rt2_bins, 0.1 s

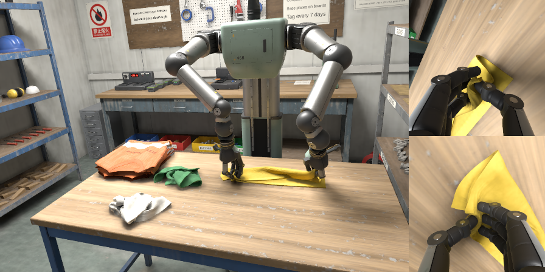R 463 -35 822, -13 8 -99, -87 46 15, 4, tips 0 -8 142, 23 9 145, 0 14 146, -23 8 145. L 438 307 853, -56 0 -83, 72 49 -49, 2, tips 0 4 142, 23 -3 144, 0 -15 148, -23 -4 144. Base. Camera 1663 291 1449, -89 -33 -33, -32 94 -8

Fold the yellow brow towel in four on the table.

0 127 127 132 128 128 128 255 128 128 128 128 128 128 128 127 128 128 128 128 127 128 132 127 119 124 255 128 128 128 128 128 128 128 128 128 128 128 128 128 128 128
